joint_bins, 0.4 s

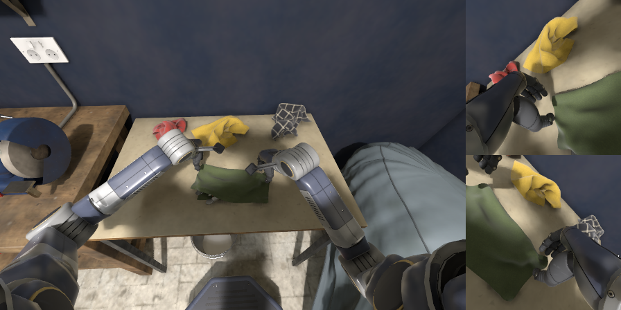R joints 45 29 -66 113 16 -88 23, 471 -135 861, 0 0 -100, 99 16 0, 36, tips 15 21 124, 21 72 125, 4 72 126, -12 73 122, -28 75 109. L joints 34 53 -77 98 25 -82 51, 534 98 860, -1 0 -100, -100 3 1, 37, tips 15 -21 124, 21 -73 125, 4 -73 125, -12 -73 122, -27 -75 109. Torso joints 544. Base. Head -3 50. Camera 111 -4 1401, 64 -3 -77, -5 -100 0

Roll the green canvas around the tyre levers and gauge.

152 130 118 128 171 141 70 96 128 128 128 128 128 128 128 128 128 128 128 128 128 128 128 138 124 122 136 130 135 117 97 128 128 128 128 128 128 128 128 128 128 128 128 128 128 128 129 128 128 128 128 128
